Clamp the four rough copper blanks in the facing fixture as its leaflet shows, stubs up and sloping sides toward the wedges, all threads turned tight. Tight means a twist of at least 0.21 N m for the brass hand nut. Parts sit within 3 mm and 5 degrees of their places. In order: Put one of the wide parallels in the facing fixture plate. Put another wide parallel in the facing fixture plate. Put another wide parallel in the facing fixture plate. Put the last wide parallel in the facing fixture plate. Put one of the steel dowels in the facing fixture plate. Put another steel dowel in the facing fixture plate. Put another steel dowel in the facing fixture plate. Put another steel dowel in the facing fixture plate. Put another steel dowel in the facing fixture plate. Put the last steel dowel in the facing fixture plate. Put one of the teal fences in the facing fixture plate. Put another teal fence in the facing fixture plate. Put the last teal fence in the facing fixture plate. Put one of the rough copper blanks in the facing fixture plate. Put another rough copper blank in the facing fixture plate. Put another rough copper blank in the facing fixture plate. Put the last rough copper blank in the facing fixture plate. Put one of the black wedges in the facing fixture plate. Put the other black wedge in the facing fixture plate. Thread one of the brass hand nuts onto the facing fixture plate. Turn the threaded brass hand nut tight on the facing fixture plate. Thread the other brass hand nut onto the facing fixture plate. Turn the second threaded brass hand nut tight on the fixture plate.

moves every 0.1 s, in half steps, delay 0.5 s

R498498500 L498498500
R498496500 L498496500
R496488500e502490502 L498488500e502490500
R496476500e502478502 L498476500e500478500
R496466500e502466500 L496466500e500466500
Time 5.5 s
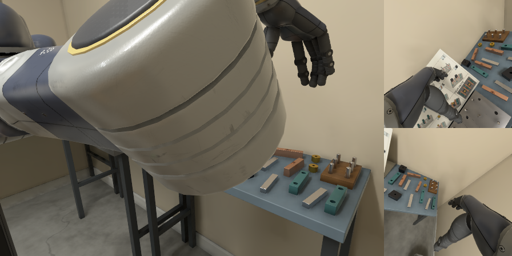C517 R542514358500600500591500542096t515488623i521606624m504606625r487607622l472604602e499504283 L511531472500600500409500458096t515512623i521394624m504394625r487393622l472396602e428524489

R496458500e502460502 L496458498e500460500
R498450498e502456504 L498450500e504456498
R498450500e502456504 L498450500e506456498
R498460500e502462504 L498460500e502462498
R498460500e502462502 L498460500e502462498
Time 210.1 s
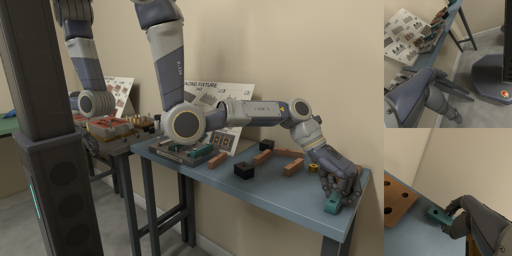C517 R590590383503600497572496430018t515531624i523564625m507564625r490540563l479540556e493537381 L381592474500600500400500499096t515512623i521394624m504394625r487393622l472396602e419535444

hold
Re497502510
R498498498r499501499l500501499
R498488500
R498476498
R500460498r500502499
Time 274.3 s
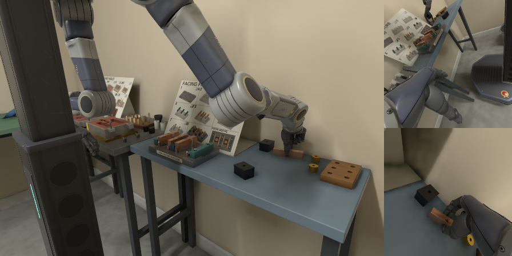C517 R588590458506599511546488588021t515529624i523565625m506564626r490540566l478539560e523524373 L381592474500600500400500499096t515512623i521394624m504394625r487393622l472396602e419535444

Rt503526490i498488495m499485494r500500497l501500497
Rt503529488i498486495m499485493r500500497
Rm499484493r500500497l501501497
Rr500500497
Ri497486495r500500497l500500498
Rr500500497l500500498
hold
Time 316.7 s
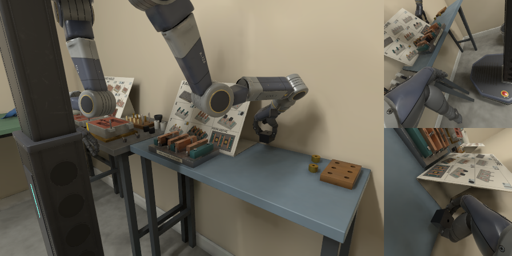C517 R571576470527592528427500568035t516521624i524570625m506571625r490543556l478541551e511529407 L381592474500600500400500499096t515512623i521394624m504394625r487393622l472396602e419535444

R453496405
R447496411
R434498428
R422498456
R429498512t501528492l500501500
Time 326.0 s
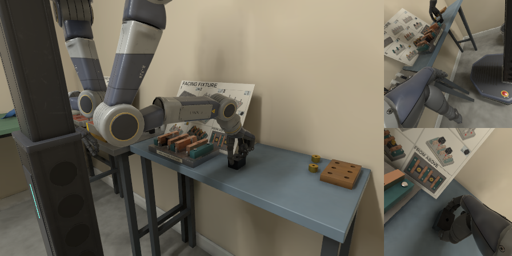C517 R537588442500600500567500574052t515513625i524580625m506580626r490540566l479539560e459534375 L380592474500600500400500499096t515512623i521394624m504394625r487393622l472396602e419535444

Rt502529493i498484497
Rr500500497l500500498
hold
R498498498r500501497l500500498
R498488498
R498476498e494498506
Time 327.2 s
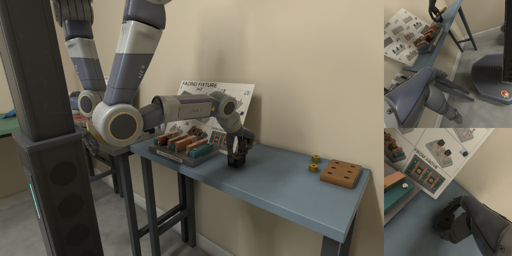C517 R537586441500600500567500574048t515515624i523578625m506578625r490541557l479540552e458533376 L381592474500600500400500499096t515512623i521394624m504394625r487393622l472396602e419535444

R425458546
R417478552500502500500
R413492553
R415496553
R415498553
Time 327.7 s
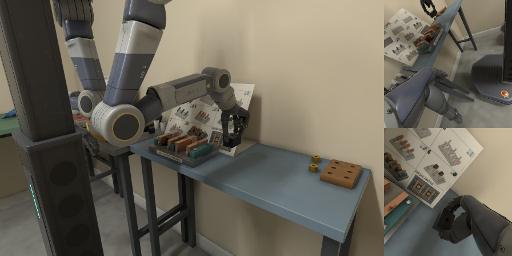C517 R531567445500600500567500574048t515515624i523578625m506578625r490543556l478541551e458533375 L381592474500600500400500499096t515512623i521394624m504394625r487393622l472396602e419535444

R419498550
R438508537
R463518522
R483518509
R496512500t501529493m500485496e490498499
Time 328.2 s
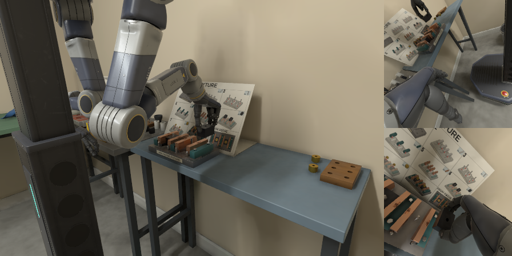C517 R508563460500600500568500573048t515515624i523578625m506578625r490543556l478542551e461533371 L380592474500600500400500499096t515512623i521394624m504394625r487393622l472396602e419535444

R498506498
hold
hold
R500496498
hold
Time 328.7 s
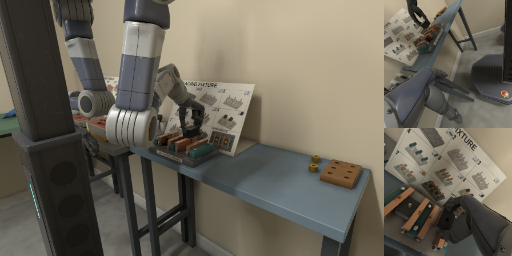C517 R496567467500600500568500573048t515515624i523578625m506578625r490543556l478542551e467535372 L380592474500600500400500499096t515512623i521394624m504394625r487393622l472396602e419535444

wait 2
R500496498500502500500
R502498498
R502500498
R500500498
R498502498
R498502498
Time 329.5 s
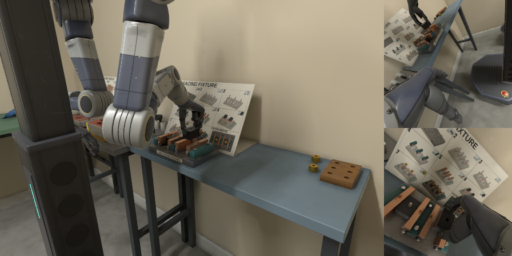C517 R496568467500600500568500573048t514515624i523578625m506578625r490543556l478542551e466535372 L380592474500600500400500499096t515512623i521394624m504394625r487393622l472396602e419535444

R498502498
R500500498
R500498498
hold
hold
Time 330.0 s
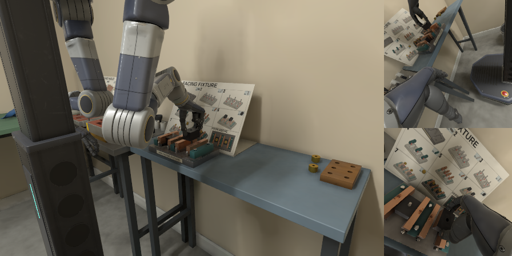C517 R497570467500600500568500573048t514515624i523578625m506578625r490543556l478542551e466535372 L380592474500600500400500499096t515512623i521394624m504394625r487393622l472396602e419535444

R498502498
R498510498500500502500
R500514498
R500516498
R498518498
R498520498
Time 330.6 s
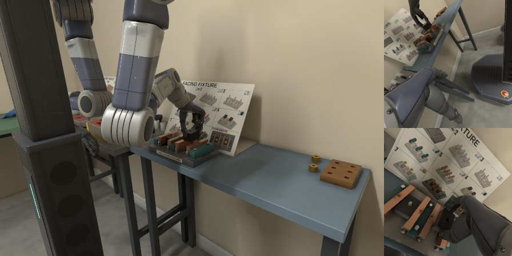C517 R497571467500600500568500573048t514515624i523578625m506578625r490543556l478542551e465535372 L380592474500600500400500499096t515512623i521394624m504394625r487393622l472396602e419535444

R498522498
R498522498
R500516500
R500510500
R498504500
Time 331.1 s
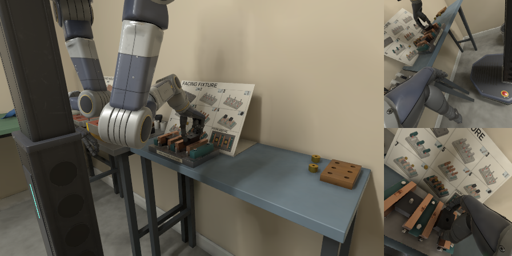C517 R497576467499600500569501573048t514515624i523578625m506578625r490543556l478542551e464534371 L380592474500600500400500499096t515512623i521394624m504394625r487393622l472396602e419535444

R498500498
R498498498
hold
hold
R498502498t501515498i500492499m500492498
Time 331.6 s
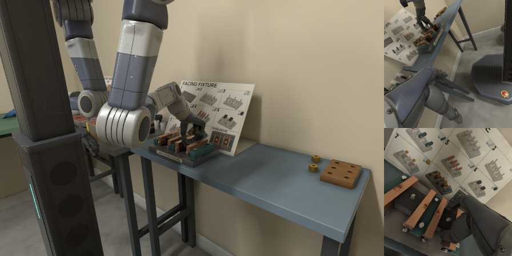C517 R497582467499600500568501573048t514515624i523578625m506578625r490543556l478542551e464534371 L380592474500600500400500499096t515512623i521394624m504394625r487393622l472396602e419535444

Rt500499500i500499500m500499500
Rt500499500i500502500m500502500
Rt500498500i500503500m500503500
Rt500497500i500504500m500504500
R500500498t500493500i500506500m500506500r500499502l500499501
Rt501495500m500504500r500497503l501497503
Rt501498500i500501500m500501500r500498506l501498505
Rr500499504
Rr500500503l500500502
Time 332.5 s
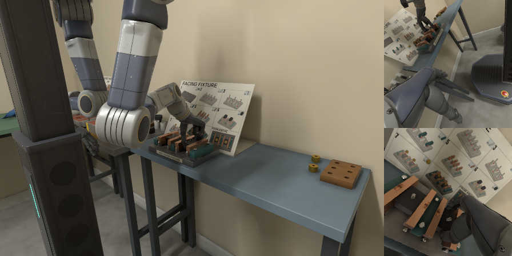C517 R496582467499600500568501573053t514513624i523581625m506581625r490543556l478542551e463534371 L380592474500600500400500499096t515512623i521394624m504394625r487393622l472396602e419535444

R500488500r500500502l500500502
R500468498t500501500r500500502
R508450494500498500500r500500502
R527436487500494500500r500500502l501500502
R529446488500494500500r500500502
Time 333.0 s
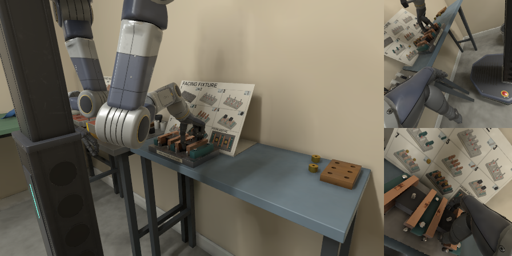C517 R496582467499600500568501573062t515508625i523585625m506585626r490540561l479539555e463534371 L380592474500600500400500499096t515512623i521394624m504394625r487393622l472396602e419535444

R514474493r500500502l500500502
Rl500500501
hold
hold
hold
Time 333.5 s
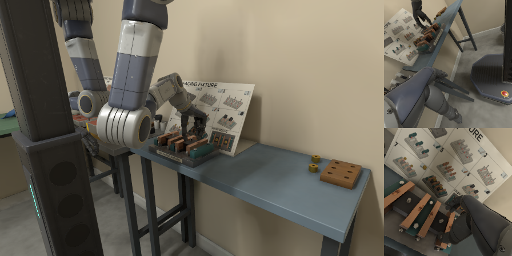C517 R499572466499600500567501574061t515509625i523585625m506585626r490540564l479539558e464534371 L380592474500600500400500499096t515512623i521394624m504394625r487393622l472396602e419535444

R500500498
R502502498
hold
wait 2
R541494482500492500500t500508500i500492500m500491500
R584490465500486500500t500511500i500488500m500488500
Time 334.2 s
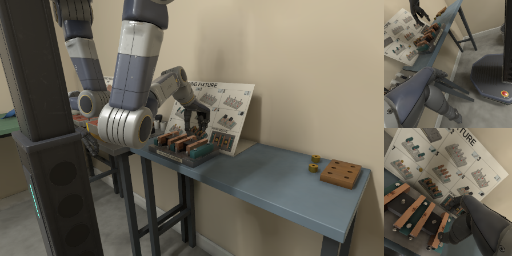C517 R501569465499600500566501575061t515509625i523585625m506585626r490540566l479539559e464534372 L380592474500600500400500499096t515512623i521394624m504394625r487393622l472396602e419535444

R598494457500486500500t500502500i500499500m500499500
R600498457500486498500t501511498i500495499m500495498r500500498l500500499
R600498459500486498500t500503500i500497500m500497500r500501500l501500500
R598498459500486500500r500500501l500500501
R598500457500486500500t500505500i500497500m500497500r500500501l500501500
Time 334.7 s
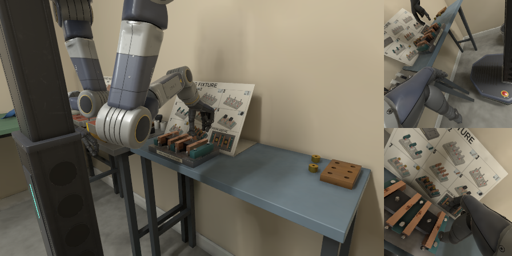C517 R508569463499600499563501578053t515512625i523580625m506580626r490540566l479539559e464534372 L380592474500600500400500499096t515512623i521394624m504394625r487393622l472396602e419535444

R598500457500486500500t501518496i499492498m500492497r500500497l500500498
R596498459500486500500t500499500i501500500m501500500r500500499l501500500
R596498459500484498500t500494501i500502501m500502501r500500501l500500501
R598500457500484498500r500500502
R598500457500486500500
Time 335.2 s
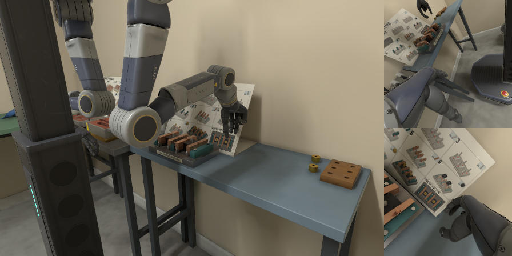C517 R535568452499600499552501585038t515520624i523573625m506573625r490540566l479539560e467536378 L380592474500600500400500499096t515512623i521394624m504394625r487393622l472396602e419535444

R596498459500486500500m500501500
R596498459500486498500
R596498457500486498500e592476501
R594502459500486498500
R586524463500488498500
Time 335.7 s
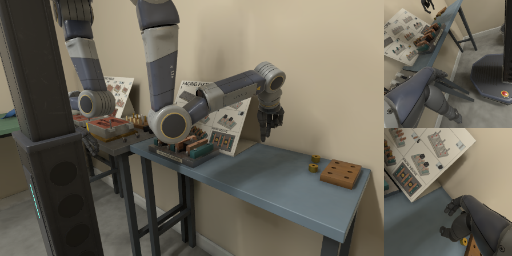C517 R563568440499600500539501592036t515521624i523573626m506572625r490540566l478539560e485538388 L381592474500600500400500499096t515512623i521394624m504394625r487393622l472396602e419535444

R570546470500490500500
R539554482500494500500
R510550495500498498500
R496536500
R494518502
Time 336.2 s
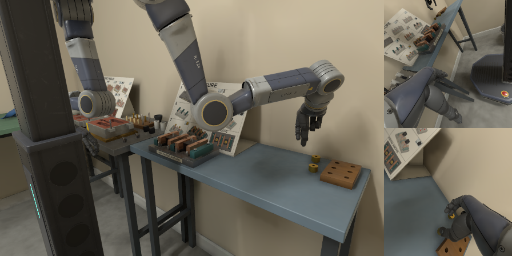C517 R590569429500600500526500597037t515521625i523573626m506573625r490540566l478539560e510532391 L381592474500600500400500499096t515512623i521394624m504394625r487393622l472396602e419535444

R496508500
R498504500
hold
hold
hold
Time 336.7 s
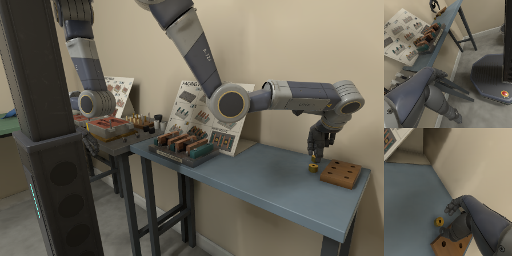C517 R598582426500600500522500597037t515521625i523573626m506573625r490540566l478539560e520527390 L381592474500600500400500499096t515512623i521394624m504394625r487393622l472396602e419535444

hold
hold
R496496500
hold
R496498500
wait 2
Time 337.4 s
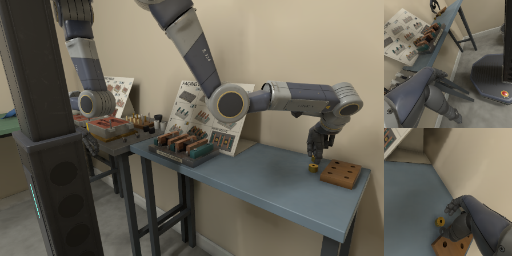C517 R597583426500600500522500597037t515521625i523573626m506573625r490540566l478539560e520527390 L381592474500600500400500499096t515512623i521394624m504394625r487393622l472396602e419535444

R498510500
R496522500
R498530500
R498532500
R498524500
R498514500
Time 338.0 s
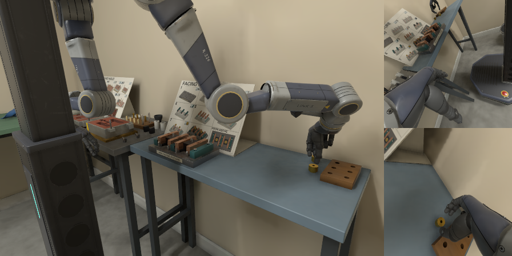C517 R597583426500600500522500597037t515521625i523573626m506573625r490540566l478539560e519528390 L381592474500600500400500499096t515512623i521394624m504394625r487393622l472396602e419535444

hold
R498500500
hold
hold
Rt500505500i500495500m500496500
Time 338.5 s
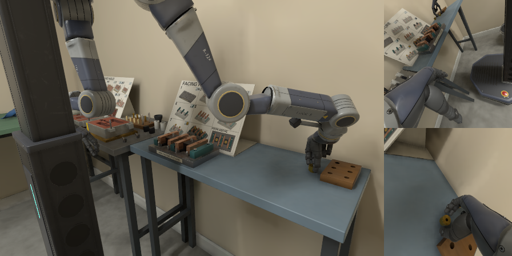C517 R597590426500600500522500597037t515521625i523573626m506573625r490540566l478539560e520527391 L381592474500600500400500499096t515512623i521394624m504394625r487393622l472396602e419535444

Rt500506500i500494500m500495500
Ri500494500m500495500
Rt500505500i500494500m500495500
Rt500504500i500494500m500495500
Rt500504500i500494500m500495500
Rt500501500i500498500m500499500
R498498498t500509497i500496498m500497498r500500499l501500499
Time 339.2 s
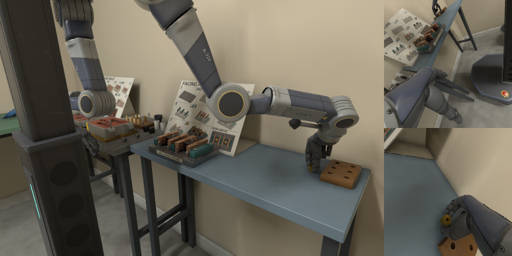C517 R597591426500600500522500597029t515525625i523568626m506569625r490540566l478539560e520527391 L381592474500600500400500499096t515512623i521394624m504394625r487393622l472396602e419535444

Rt501517495i499493497m500494497r500500497l501500497
Rt502521493i499490496m500491496
Rt502519494r500500497l501500497
Ri498490497m499490496r500500497l500500497
Rr500500497
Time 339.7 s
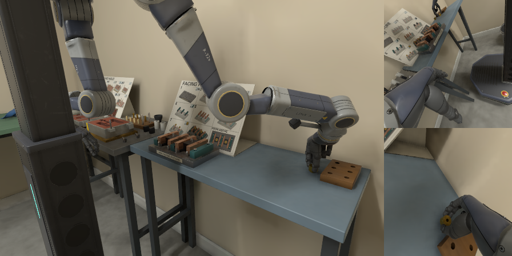C517 R597591426500600500522500597022t515527625i524563626m506565626r490540566l478539560e520527391 L381592474500600500400500499096t515512623i521394624m504394625r487393622l472396602e419535444

Rr500500497l500500498
Rt502519494r500500497l500501498
R498496500
R498486500r500501498l500501498
R498474500
R498460500
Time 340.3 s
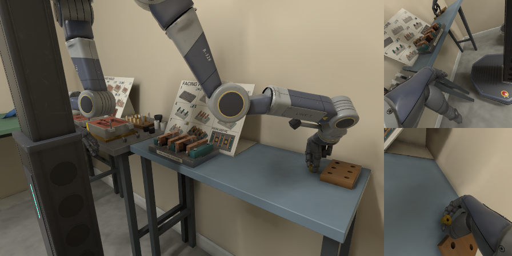C517 R597591426500600500522500597018t515530624i524562625m506565625r490540561l479539555e520527391 L381592474500600500400500499096t515512623i521394624m504394625r487393622l472396602e419535444

R496446500500498500500r499501499l500501499
R490434503500490500500
R480426507500482500500
R459430518500472500500r500501499
R436442531500466502500
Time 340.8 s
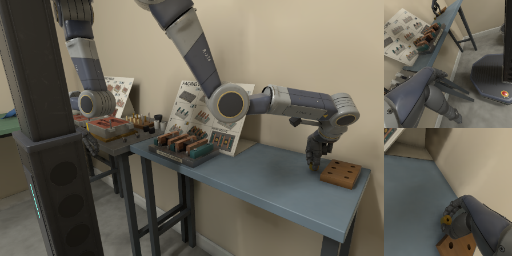C517 R597588426500600500522500597018t516530624i524562625m506565625r490541558l479541552e520527391 L381592474500600500400500499096t515512623i521394624m504394625r487393622l472396602e419535444

R420464538500464502500
R414482541500462502500
R410494543500462502500
R410498543502462500500
R411500543502462500500
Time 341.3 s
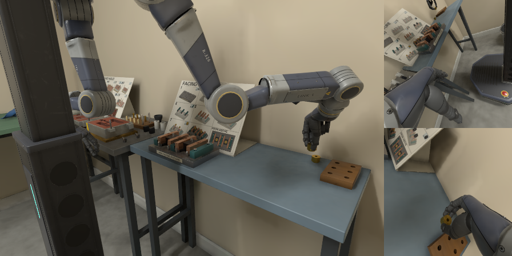C517 R592571428501600500509500600018t516530624i524562625m506565625r490542557l478542551e519528390 L381592474500600500400500499096t515512623i521394624m504394625r487393622l472396602e419535444

R412500541500464502500
R412498541500464502500
R412498541500464502500
R412500541500464502500
R412500541500462500500
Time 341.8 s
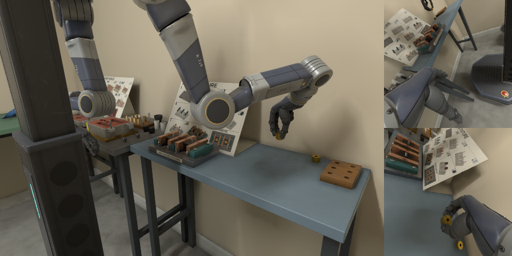C517 R569566440500600500474500597018t516530624i524562625m506565625r490542556l478542551e510532392 L381592474500600500400500499096t515512623i521394624m504394625r487393622l472396602e419535444

R412498541500462500500
R412498541500464500500
R412498541500464502500
R412498541500464502500
R414498541502464500500
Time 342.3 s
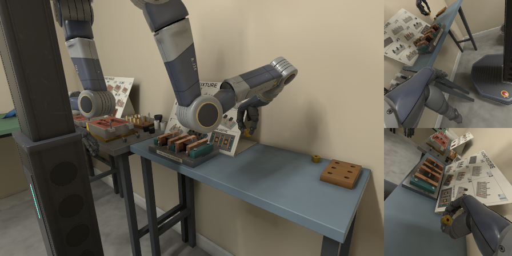C517 R545566452500600500442500582018t516530624i524562625m506565625r490542556l478542551e503535393 L381592474500600500400500499096t515512623i521394624m504394625r487393622l472396602e419535444

R414500541502464500500
R412500541500464502500
R412498541500464500500t501519494r500501499
R414498541502464500500
R414498541502464500500
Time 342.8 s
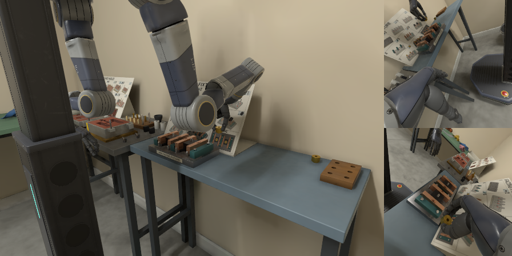C517 R521566464500600499417501556018t516530624i524562625m506565625r490542556l478542551e500535396 L381592474500600500400500499096t515512623i521394624m504394625r487393622l472396602e419535444

R412498539500464502500
R416500537500466502500
R436510529502474500500
R461520518502486500500
R484520507
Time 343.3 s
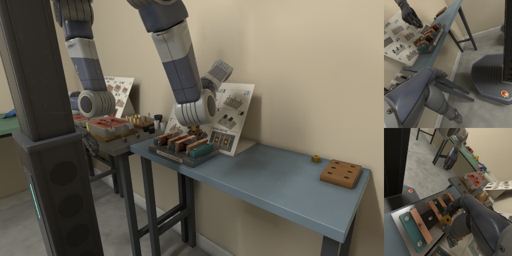C517 R497566476501600499403501524018t515530624i524562625m506565625r490543556l478542551e502533404 L380592474500600500400500499096t515512623i521394624m504394625r487393622l472396602e419535444

R496514500
R500508496500500500500
hold
R500500498
hold
